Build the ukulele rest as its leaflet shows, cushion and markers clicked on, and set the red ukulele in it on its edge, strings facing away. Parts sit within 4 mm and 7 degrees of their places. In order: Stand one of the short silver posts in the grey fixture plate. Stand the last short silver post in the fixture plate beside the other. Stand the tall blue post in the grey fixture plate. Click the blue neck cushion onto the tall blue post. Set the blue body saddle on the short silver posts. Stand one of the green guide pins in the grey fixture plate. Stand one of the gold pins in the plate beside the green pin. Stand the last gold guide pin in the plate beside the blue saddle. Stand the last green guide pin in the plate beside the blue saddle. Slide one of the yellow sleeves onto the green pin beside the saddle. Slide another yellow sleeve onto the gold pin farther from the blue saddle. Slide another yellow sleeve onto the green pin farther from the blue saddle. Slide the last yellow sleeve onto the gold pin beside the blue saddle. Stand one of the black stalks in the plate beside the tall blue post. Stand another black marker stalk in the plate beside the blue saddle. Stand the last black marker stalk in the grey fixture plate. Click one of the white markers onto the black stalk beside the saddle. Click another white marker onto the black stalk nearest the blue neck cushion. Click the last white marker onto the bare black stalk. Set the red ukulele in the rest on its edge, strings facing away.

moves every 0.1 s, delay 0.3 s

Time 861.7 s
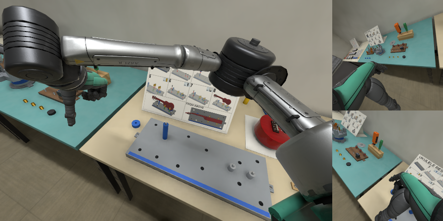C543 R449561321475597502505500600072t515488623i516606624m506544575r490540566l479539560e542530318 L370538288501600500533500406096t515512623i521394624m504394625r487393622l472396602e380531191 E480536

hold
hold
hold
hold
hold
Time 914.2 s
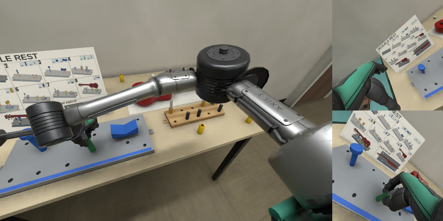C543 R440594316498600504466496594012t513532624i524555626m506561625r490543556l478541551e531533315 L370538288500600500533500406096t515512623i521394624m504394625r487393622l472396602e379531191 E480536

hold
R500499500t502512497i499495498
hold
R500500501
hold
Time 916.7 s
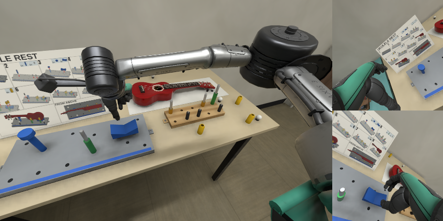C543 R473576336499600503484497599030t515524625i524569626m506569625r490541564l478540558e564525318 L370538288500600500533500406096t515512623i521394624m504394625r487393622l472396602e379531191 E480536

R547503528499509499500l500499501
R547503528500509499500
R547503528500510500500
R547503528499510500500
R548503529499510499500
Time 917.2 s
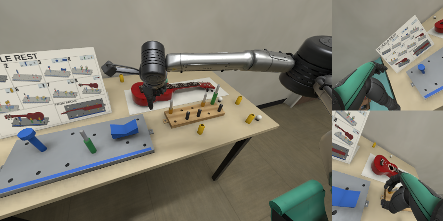C543 R497578350500600502500498600030t515525625i524569626m506569625r490541566l479539559e584527312 L370538288500600500533500406096t515512623i521394624m504394625r487393622l472396602e379531191 E480536

R548503529500509499500
R547503528500509500500
R547503528500509500500
R547503529500508500500
R547504529500507499500
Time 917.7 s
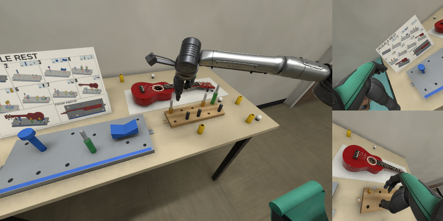C543 R523579365500600501518499598030t515525625i524569626m506569625r490541566l479539560e598530304 L370538288500600500533500406096t515512623i521394624m504394625r487393622l472396602e379531191 E480536

R546507527500507499500
R542511525500506500500e508502493
R530514518501504500500e505501495
R517515510501503500500
R507510504
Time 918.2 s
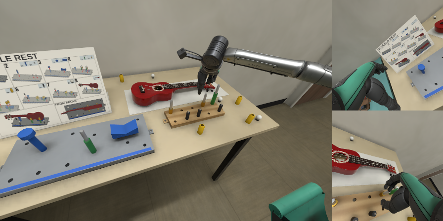C543 R549583380501600499532500595030t515525625i524569626m506569625r490541566l479539560e605532299 L370538288500600500533500406096t515512623i521394624m504394625r487393622l472396602e379531191 E480536

hold
R500500500
hold
R500501500t500504500i500496500m500497500
R499509500t500506500i500494500m500495500
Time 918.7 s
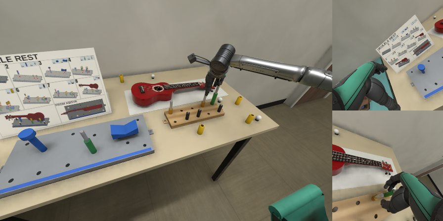C543 R555588385500600500535500594030t515525625i524569626m506569625r490541566l479539560e605533299 L369538288500600500533500406096t515512623i521394624m504394625r487393622l472396602e379531191 E480536

R499517500t500506500i500494500m500495500
R499519500t500506500i500494500m500495500
R499516500t500506500i500494500m500495500
R500509500t500506500i500494500m500495500
Rt500506500i500494500m500495500
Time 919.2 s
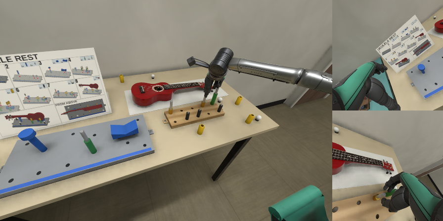C543 R555593385500600500535500594019t515530625i524564626m506564625r490541566l479539560e605535299 L369538288500600500533500406096t515512623i521394624m504394625r487393622l472396602e379531191 E480536

Rt500506500i500494500m500495500
Rt500506500i500493500m500495500
Rt500503499i499497499m500499499
Rt501508497i498497498m500498498l500501499
Rt502512495i498496497m500496497r500500497l501500497
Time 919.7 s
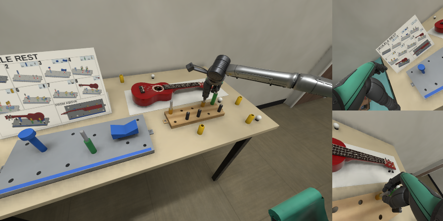C543 R555596385500600500535500594005t515537625i524556626m506558626r490541566l479539560e604536299 L369538288500600500533500406096t515512623i521394624m504394625r487393622l472396602e379531191 E480536

R500500500t502514495i498494497m500494497
Rt502512496l501500497
Rt501511496r500500497l501500497
hold
hold
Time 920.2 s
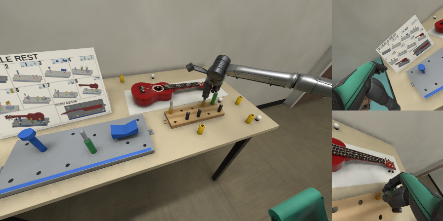C543 R555597385500600500535500594003t515539624i524556626m506558625r490541563l479539557e604536299 L369538288500600500533500406096t515512623i521394624m504394625r487393622l472396602e379531191 E480536

R500489500r500500497l500500498
R498478500
R491470499500498500500
R481467499500496500500r499501498l500501498
R466473499500495500500
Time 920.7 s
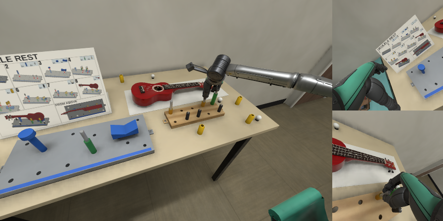C543 R555593385500600500535500594003t515539624i524556626m506557625r491540560l479539554e605535299 L369538288500600500533500406096t515512623i521394624m504394625r487393622l472396602e379531191 E480536

R454483498499494500500e479491517
R447493498499493500500r500501499l500501499e473492520
R446498498500493500500
R446500498500492500500
R446501497500492500500r500501499l500501499
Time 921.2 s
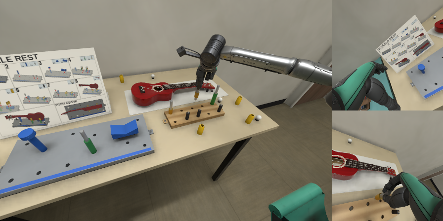C543 R538580384500600500527500596003t515539624i524556626m506557625r490541557l479540552e596530306 L370538288500600500533500406096t515512623i521394624m504394625r487393622l472396602e379531191 E480536

R446501494500492501500
R447502492500491501500
R448501489501491501500
R448501486501491500500
R449501481500491500500
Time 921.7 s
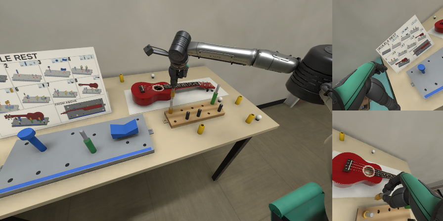C543 R509581382500600499512501599003t515539624i524556626m506557625r490542556l478542551e578530315 L370537288500600500533500406096t515512623i521394624m504394625r487393622l472396602e379531191 E480536

R451501478500491501500
R453501475500491501500
R454501472500491500500
R456501469500491500500
R458501466500491501500
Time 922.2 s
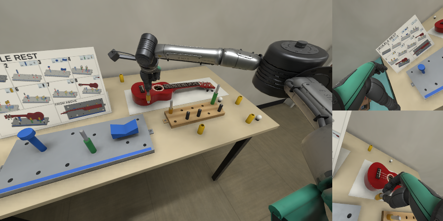C543 R481582373500600500495500600003t515539624i524556626m506557625r490542556l478542550e561530319 L370538288500600500533500406096t515512623i521394624m504394625r487393622l472396602e379531191 E480536

R460501464500492501500e473497499
R461500463500492500500
R462501462500492500500
R462502462500493501500
R463506464500494501500
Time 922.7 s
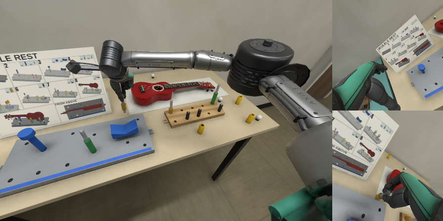C543 R455582353500600500478500597003t515539624i524556626m506557625r490542556l478542550e546529319 L370537288500600500533500406096t515512623i521394624m504394625r487393622l472396602e379531191 E480536

R466509467500495500500
R476513476500496500500
R487515486
R495510494500499501500
hold
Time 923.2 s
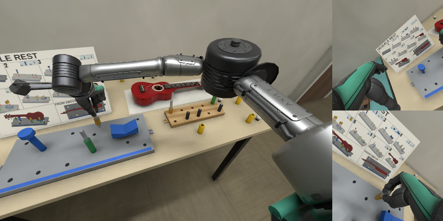C543 R437586336500600500468500595003t515539624i524556626m506557625r490542556l478542550e530531315 L370537288500600500533500406096t515512623i521394624m504394625r487393622l472396602e379531191 E480536

hold
hold
R500500500
R500501500501500499500t500511497i499494498
R500501500502500499500
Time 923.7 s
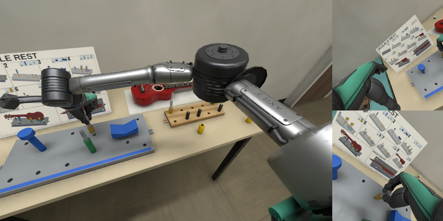C543 R435589334500600500466500594003t515539624i524556626m506557625r490542556l478542550e529532315 L370537288500600500533500406096t515512623i521394624m504394625r487393622l472396602e379531191 E480536

R499501499503500499500
R499502499503500499500
R500503499
R500504500
R500505500
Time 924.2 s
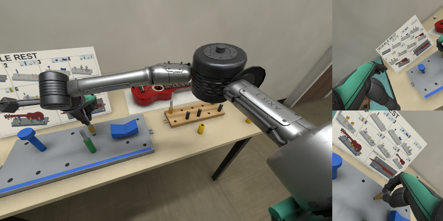C543 R435590334501600504466497594003t515539625i524555626m507557625r490542556l478542550e528532314 L370537288500600500533500406096t515512623i521394624m504394625r487393622l472396602e379531191 E480536

R500505500
R500505500
R500505499
R501505499
R501505500
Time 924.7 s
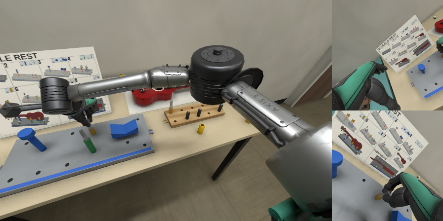C543 R435593334501600504466497594002t514539625i524555625m507558625r490542556l478542550e527533314 L370537288500600500533500406096t515512623i521394624m504394625r487393622l472396602e379531191 E480536

R500505500
R500505500
R500499500
hold
R500500501
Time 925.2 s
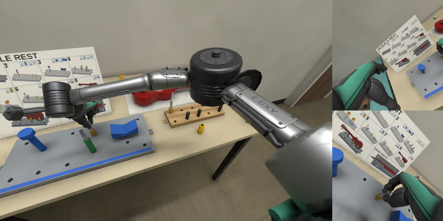C543 R434595334501600504466496594002t514539625i524554625m506557625r490542556l478542550e527534315 L370537288500600500533500406096t515512623i521394624m504394625r487393622l472396602e379531191 E480536

hold
hold
Rt502511496i499496499
R500499500
R500495500
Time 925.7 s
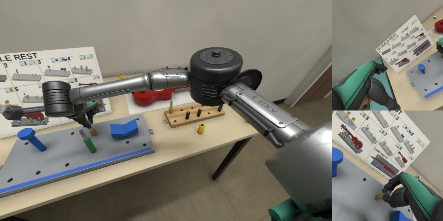C543 R435595334501600504466497594002t514539625i524554625m506557625r490542556l478542550e527534314 L370537288500600500533500406096t515512623i521394624m504394625r487393622l472396602e379531191 E480536

R500491500
R500489500
R501490499
R501494500
R500498500
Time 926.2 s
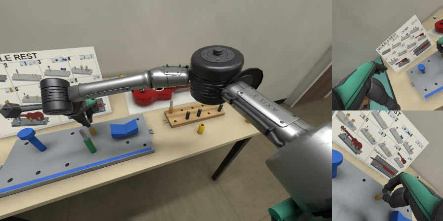C543 R435592334501600504466497594002t515539624i524555626m506558625r490542556l478542550e528533314 L370537288500600500533500406096t515512623i521394624m504394625r487393622l472396602e379531191 E480536

hold
hold
hold
R501499499501500502500
R501500498502500503500
R501502499502500502500
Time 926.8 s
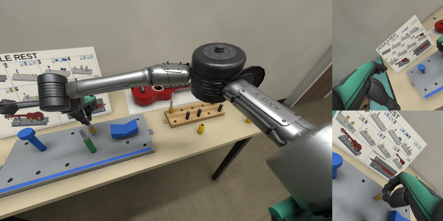C543 R435590334501600504466497594002t515539624i524555626m506558625r490542556l478542550e528532314 L370537288500600500533500406096t515512623i521394624m504394625r487393622l472396602e379531191 E480536

R500504500
R500504500
R500504500
R500504500
R500504499
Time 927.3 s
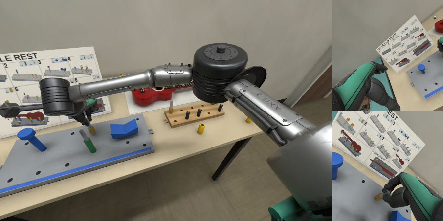C543 R435592334499600506466494594002t515539624i524555626m506558625r490542556l478542550e529533315 L370537288500600500533500406096t515512623i521394624m504394625r487393622l472396602e379531191 E480536

R500504499
R500504500
R500504500
R501504500
R501503500
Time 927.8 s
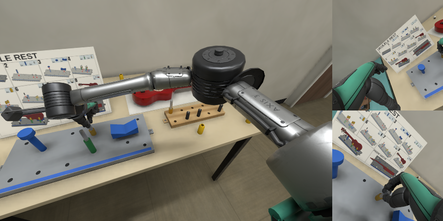C543 R435594334499600506466494594002t515539624i524555626m506558625r490542556l478542550e528534315 L370537288500600500533500406096t515512623i521394624m504394625r487393622l472396602e379531191 E480536

hold
R500500500
hold
hold
R500500500
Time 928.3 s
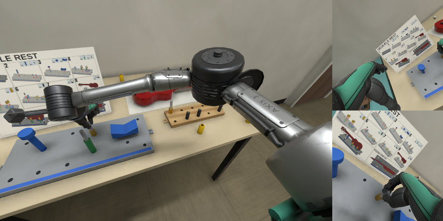C543 R435595334498600506467493594002t515539624i524555626m506557625r490542556l478542550e528534315 L370537288500600500533500406096t515512623i521394624m504394625r487393622l472396602e379531191 E480536

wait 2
Rt501506498i499497499m499496499
R500499500t500501500i500499500m500499500
Rt500499500i500501500m500501500
R500497500t500499500i500502500m501502500
R501489500t500498500i500503500m500503500
R503481501t500498500i500503500m500503500
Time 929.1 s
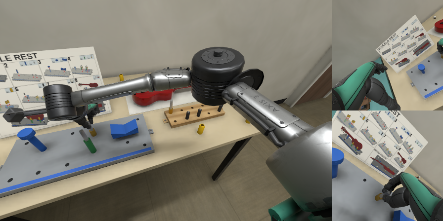C543 R435595334499600506466494594004t514538625i525555626m506558625r490542556l478542550e528534315 L370537288500600500533500406096t515512623i521394624m504394625r487393622l472396602e379531191 E480536

R513477506t500491499i500509499m500508499r500498502l500500502
R525479512499500500500t501488500i499512500m500511500r500498506l500499503
R537485517i499510500m500508500r500500505l501498506
R543491520m500503500r500499504l500499503
R546495522499500499500t500498500r500500502l501498503
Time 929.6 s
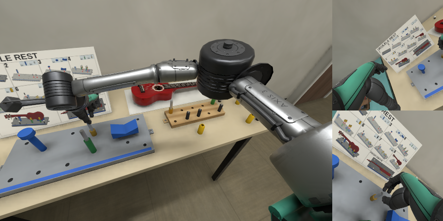C543 R440586336498600506467494594020t515530624i524564625m506566625r490541558l478541552e535529317 L370537288500600500533500406096t515512623i521394624m504394625r487393622l472396602e379531191 E480536

R546497522498500499500m500499500r500500502l501499503
R546498521r500500502
R546498521498500500500r500500502l500500502
R546499521r500500502l500500502
R546498521499500499500r500500502
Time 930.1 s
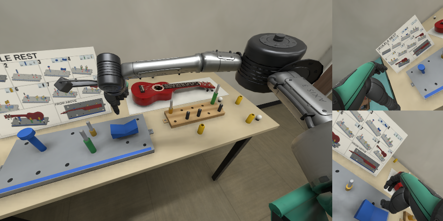C543 R465583347499600504466496594030t515524625i524569626m506569625r490541563l479539558e560528319 L370537288500600500533500406096t515512623i521394624m504394625r487393622l472396602e379531191 E480536

R545498521499500499500
R545498522498500499500
R546499522
R546500521499500500500
R543503520499500500500
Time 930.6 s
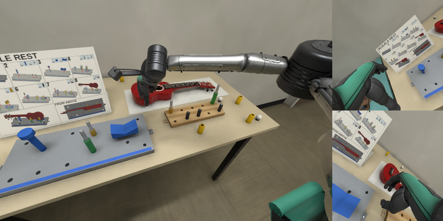C543 R490582359499600502466498594030t515524625i524569626m506569625r490541566l479539560e582529314 L370537288500600500533500406096t515512623i521394624m504394625r487393622l472396602e379531191 E480536

R539507518
R528512513
R516514507
R506509503
R502503501
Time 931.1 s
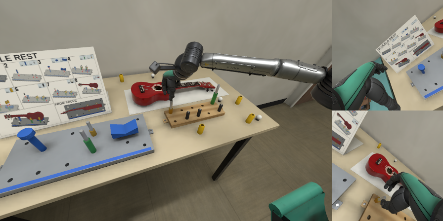C543 R511585369499600500466500594030t515524625i524569626m506569625r490541566l479539560e596532306 L370537288500600500533500406096t515512623i521394624m504394625r487393622l472396602e379531191 E480536

hold
hold
R499509501499500499500t500503500i500496500m500498500
R499518502t500506500i500494500m500495500
R499520502i500494500
R499517500t500505500i500494500m500495500e497502502
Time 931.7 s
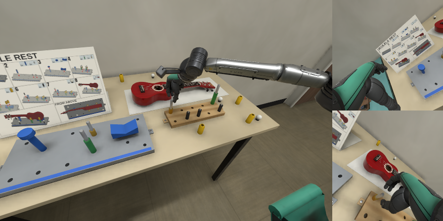C543 R513589370500600500466500594029t515525625i524569626m506569625r490541566l479539560e596533306 L370537288500600500533500406096t515512623i521394624m504394625r487393622l472396602e379531191 E480536

R500510499t500505500i500494500m500495500
Rt500505500i500494500m500495500
Rt500505500i500493500m500495500
Rt500505500i500493500m500495500
Rt500505500i500493499m500495500
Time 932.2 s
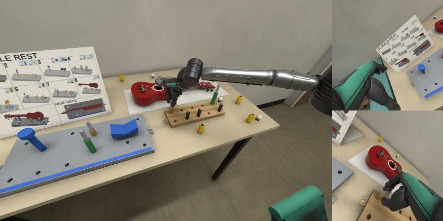C543 R513596370501600499466501594014t515532625i524560626m506562625r490541566l479539560e595534306 L370537288500600500533500406096t515512623i521394624m504394625r487393622l472396602e379531191 E480536

Rt500500499i500499499m500495500
Rt500505498i499497498m500499499
Rt501510497i499496499m500498498r500500498l500501498
Rt501513496i499494498m499498497r500500497l501500497
Rt501509497i499495499m499497498
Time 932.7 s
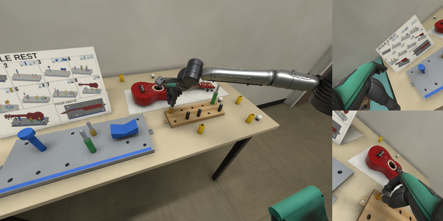C543 R513596370500600499466501594005t515535625i524553626m507556626r490541566l479539560e595534306 L370537288500600500533500406096t515512623i521394624m504394625r487393622l472396602e379531191 E480536

Rm500495498r500500497l501500497
Rr500500497
R500498500m500494498l500500498
R500490500t501508498r500500497l500500498
R499482500500501500500l500500498
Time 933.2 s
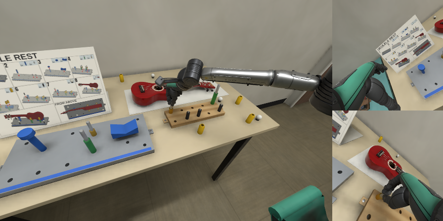C543 R513596370500600499466501594002t515538624i524552626m506558625r490540562l479539556e595534306 L370537288500600500533500406096t515512623i521394624m504394625r487393622l472396602e379531191 E480536

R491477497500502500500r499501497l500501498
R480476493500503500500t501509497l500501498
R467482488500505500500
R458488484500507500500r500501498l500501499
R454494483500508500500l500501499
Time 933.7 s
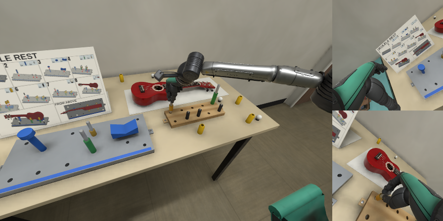C543 R510588369500600500468500595002t515538624i524552626m506557625r490541558l479540553e593531308 L370537288500600500533500406096t515512623i521394624m504394625r487393622l472396602e379531191 E480536

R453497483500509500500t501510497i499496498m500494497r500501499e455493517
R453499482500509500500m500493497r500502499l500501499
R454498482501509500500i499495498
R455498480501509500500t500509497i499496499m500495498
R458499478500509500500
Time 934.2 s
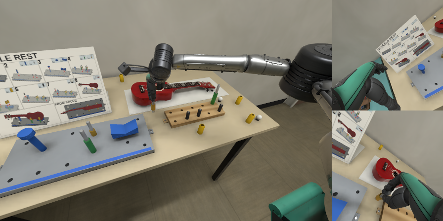C543 R487584361500600499482501598001t516538624i524551625m506558625r490542556l478541551e572528317 L370537288500600500533500406096t515512623i521394624m504394625r487393622l472396602e379531191 E480536

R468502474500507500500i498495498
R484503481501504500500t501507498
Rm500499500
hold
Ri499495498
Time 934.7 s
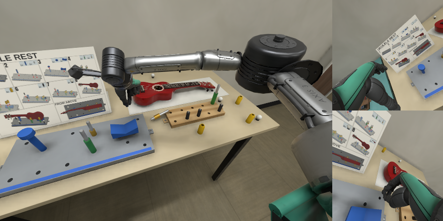C543 R466584349500600500497500600000t515542623i523550625m506552623r490543555l478542551e552528319 L370537288500600500533500406096t515512623i521394624m504394625r487393622l472396602e379531191 E480536

R508502503499498502500t501503498i500498499m500502500r500499501l500499501
R518505509499495505500t500492501i501509501m500510502r500498504l501499504
R529508515498492508500t500482501i501517501m500517502r500499506l500499505
R536510517496489511500t500481502i501517501m500517502r500498506l501498505
R538511518495487513500i500514500l500499503
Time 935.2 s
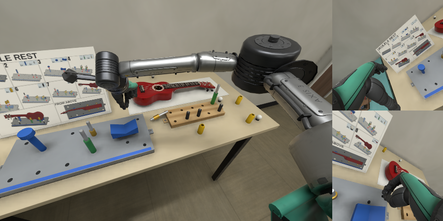C543 R469586350496600500494500600000t515542623i524552625m506555624r490542557l478541552e558529319 L370538288500600500533500406096t515512623i521394624m504394625r487393622l472396602e379531191 E480536

R536511518496486513500m500504500r500500502l500500503
R535511517496486513500r500500502l500500502
R534511517496486513500r500500502
R535514518496486514500r500499503l501500501
R536518518496487513500l501500501
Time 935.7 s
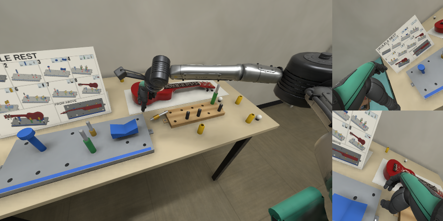C543 R485591358478597491473503596033t515523625i524571626m506571626r490541563l478540557e587536311 L370537288500600500533500406096t515512623i521394624m504394625r487393622l472396602e379531191 E480536

R529520515497490511500
R519520511498494507500l500499501
R509514506499497504500
R503506502
hold
